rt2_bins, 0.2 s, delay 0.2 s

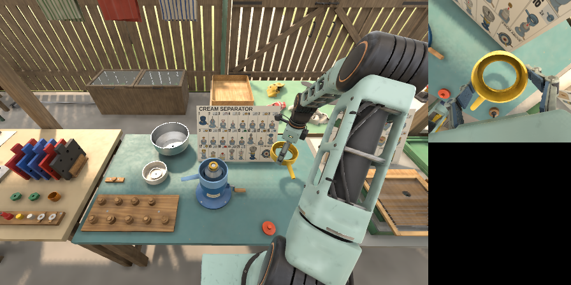R 530 -191 131, 1 -1 -100, 83 -56 1, 119. Base. Camera 0 135 766, 69 0 -73, 0 -100 0

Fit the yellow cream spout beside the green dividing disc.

0 114 164 145 128 127 146 52 128 128 128
